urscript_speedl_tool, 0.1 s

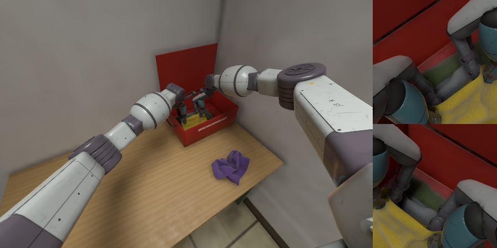R 89 650 742, 8 93 -37, -59 34 73, 0, tips 20 45 153, 31 62 155, 6 64 152. L -12 651 686, 27 93 -27, 27 -34 -90, 0, tips 18 -45 153, 30 -62 155, 6 -67 153. Base. Head -12 45. Camera 1546, 0 71 71, 100 0 0

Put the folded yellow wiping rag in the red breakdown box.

speedl(in_tool([-0.014, 0.068, 0.002, 0.06, 0.02, 0.00]), a=5) # right
rq_move(255) # right
set_thumb([0.000, 0.000, 0.000]) # right
set_index([0.000, 0.000, 0.000]) # right
set_middle([0.000, 0.000, 0.000]) # right
speedl(in_tool([-0.012, -0.066, 0.003, -0.07, 0.01, -0.01]), a=5) # left
rq_move(255) # left
set_thumb([0.000, 0.000, 0.000]) # left
set_index([0.000, 0.000, 0.000]) # left
set_middle([0.000, 0.000, 0.000]) # left
set_base([0.000, 0.000, 0.00])
set_head([0.00, 0.00])
